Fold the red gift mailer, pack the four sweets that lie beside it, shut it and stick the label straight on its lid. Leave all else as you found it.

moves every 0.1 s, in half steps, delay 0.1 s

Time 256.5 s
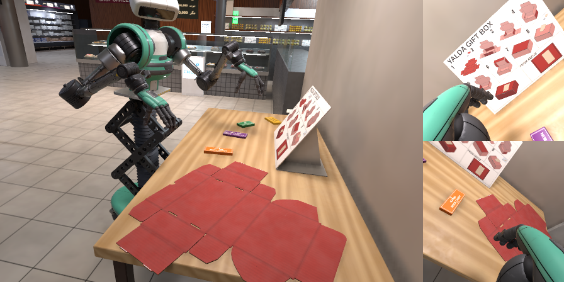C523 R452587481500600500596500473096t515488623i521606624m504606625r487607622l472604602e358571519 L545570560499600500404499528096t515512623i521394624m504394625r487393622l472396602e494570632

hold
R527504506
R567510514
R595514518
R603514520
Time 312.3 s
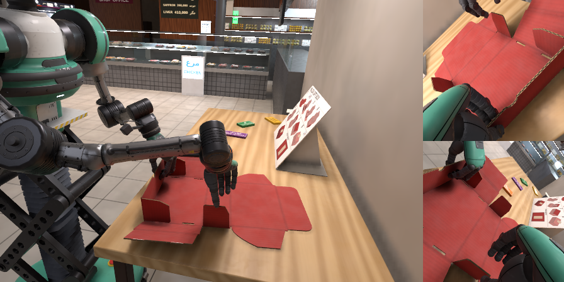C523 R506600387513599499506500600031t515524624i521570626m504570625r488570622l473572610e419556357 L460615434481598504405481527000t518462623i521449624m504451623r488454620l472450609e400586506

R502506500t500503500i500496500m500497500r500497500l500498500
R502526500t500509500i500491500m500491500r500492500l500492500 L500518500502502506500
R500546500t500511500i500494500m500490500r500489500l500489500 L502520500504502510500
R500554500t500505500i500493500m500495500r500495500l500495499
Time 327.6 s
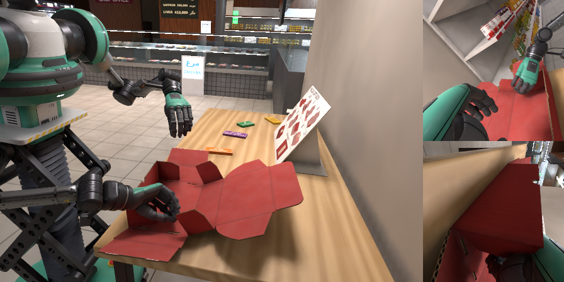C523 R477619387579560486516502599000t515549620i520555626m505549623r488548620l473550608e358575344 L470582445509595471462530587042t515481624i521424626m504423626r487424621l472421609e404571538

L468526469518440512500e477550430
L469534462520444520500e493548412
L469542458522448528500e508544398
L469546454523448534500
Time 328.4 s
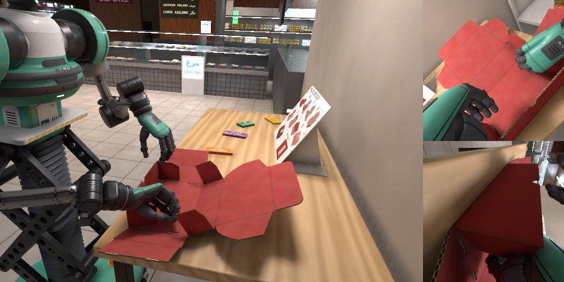C523 R477619387578560486516502599000t515549620i520555626m505549623r488548620l473550608e358575344 L455598431486599502407486534041t515481624i521425626m504425625r487424621l472422609e402586503

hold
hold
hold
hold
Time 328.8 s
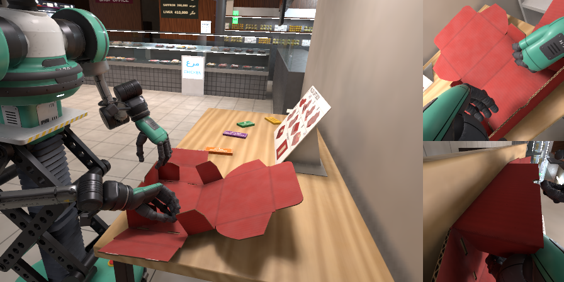C523 R477619387579560486516502599000t515549620i520555626m505549623r488548620l473550608e358575344 L454599429482598505406481529041t515481624i521425626m504425625r487424621l472422609e403586500

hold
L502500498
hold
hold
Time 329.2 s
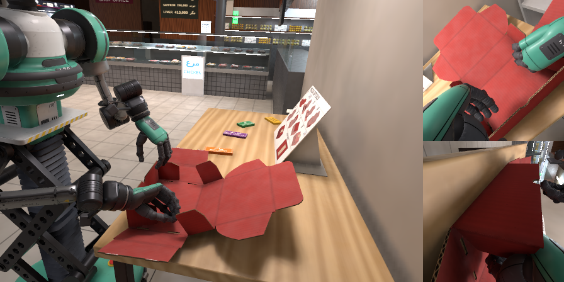C523 R477619387579560486516502599000t515549620i520555626m505549623r488548620l473550608e358575344 L454600429482598505406481529041t515481624i521425626m504425625r487424621l472422609e404586500

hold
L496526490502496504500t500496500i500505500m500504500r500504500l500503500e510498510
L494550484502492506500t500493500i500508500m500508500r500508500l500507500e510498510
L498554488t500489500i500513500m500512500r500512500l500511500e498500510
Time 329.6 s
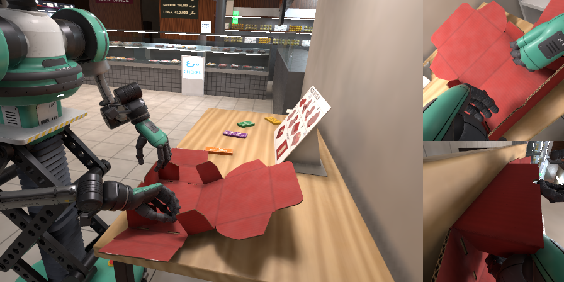C523 R477619387579560486516502599000t515549620i520555626m505549623r488548620l473550608e358575344 L453603428480598506406479527037t515479624i521427626m504427625r487427621l472424610e404586501

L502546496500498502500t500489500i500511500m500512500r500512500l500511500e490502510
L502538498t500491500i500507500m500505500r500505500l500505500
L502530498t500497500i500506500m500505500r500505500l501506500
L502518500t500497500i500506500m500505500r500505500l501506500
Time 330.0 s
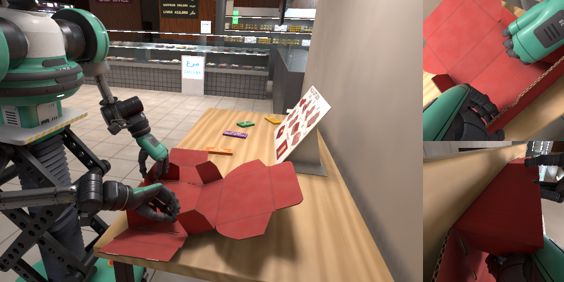C523 R477619387578560486516502599000t515549620i520555626m505549623r488548620l473550608e358575344 L453612427478597505406478525013t515467624i521440626m504439625r487438622l472435610e404586502

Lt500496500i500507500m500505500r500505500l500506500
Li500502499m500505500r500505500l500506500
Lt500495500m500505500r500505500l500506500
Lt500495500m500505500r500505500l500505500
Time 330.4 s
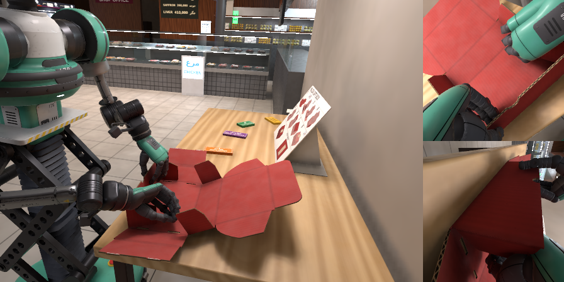C523 R477619387579560486516502599000t515549620i520555626m505549623r488548620l473550608e358575344 L453614427479598505406478525004t515464624i522445626m504445626r487445622l472443610e403586503

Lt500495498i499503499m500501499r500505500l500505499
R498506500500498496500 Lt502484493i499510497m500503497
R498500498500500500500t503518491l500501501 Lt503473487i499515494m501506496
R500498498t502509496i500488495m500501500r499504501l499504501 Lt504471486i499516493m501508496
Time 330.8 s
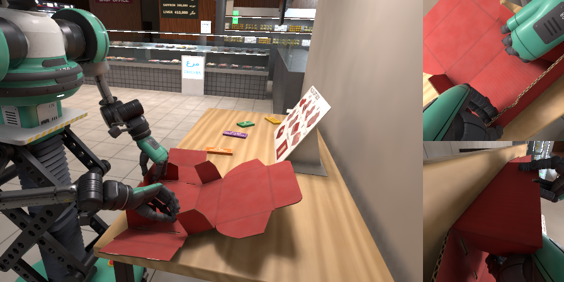C523 R476619387578561486516503599000t515550620i520555626m505549623r488548620l473550608e358575344 L453614427479598505406478525000t515461624i521446625m504447625r487450622l472449609e403586503

Rt500493502i501501499m500508502r499508501l498510501 Lt503472486i498516493r501505497l500501500
R502500500t500481504i501508500m500511502r500512501l499513500 Lr501506497
Rt499478504i500509500l500509500 Lr501505498
Rt499481503i500507500m499509501r500509501l500507500
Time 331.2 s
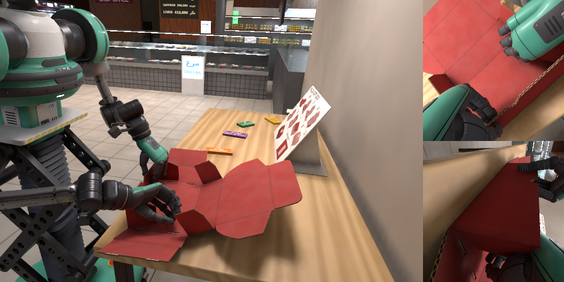C523 R476619387578561486516502599006t515538623i521560625m505558624r488558621l472562609e358575343 L453614427479598505406478525000t515460623i518447625m505448624r487451621l472450609e403586503

Rt500488501r499506501l501504500
Rt500493501
R498498500500500502500r500502500 Li502517492
R492484500502500514500t500499500 L498502500500498498500
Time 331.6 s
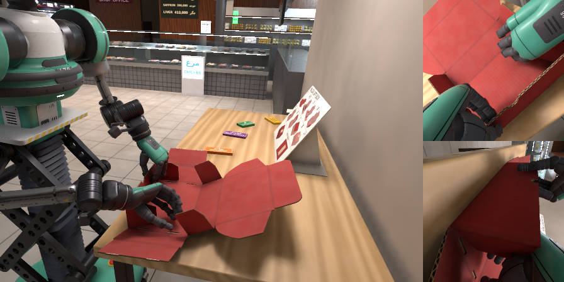C523 R476619387578561486516502599027t515522625i521565625m504565625r487565622l473567609e358575343 L453614427479598505406478525000t516460623i518447625m505448624r487451622l472450609e403586503

R484466500504500526500t500502500 L498504500
R480452502505500536500t500505500 L498504500500498498500
R478448504507500544500t500506499
R480442504507500548500
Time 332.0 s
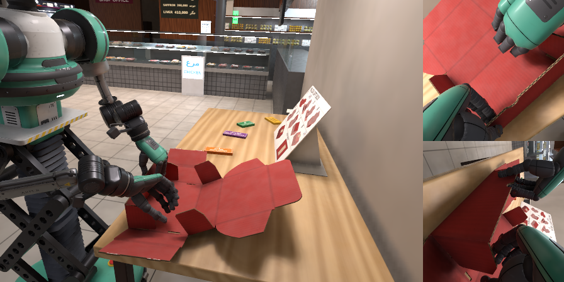C523 R472612387564576488515503599025t515525625i521565625m504565625r488565622l473567609e361574341 L453614427481598505405480525000t515460623i517447624m505448624r487451622l472450609e402586504

R482438504507500548500t500499499i500504500m500504500r500503500l500504500
R496440498507498536500t500496500i500505500m500505500r500505500l500506500 Lt502472486
R512444492506498520500
R522446488506498512500
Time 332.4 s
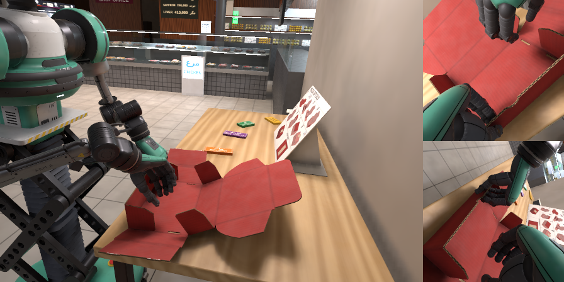C523 R469600387540591492514502599028t515525624i521569625m504569625r488569622l473571609e372571338 L453614427481598505405480525000t515460623i517447624m505448624r487451622l472450609e402586504

R524450488506498508500
R516468492504498506500
R506488498
hold
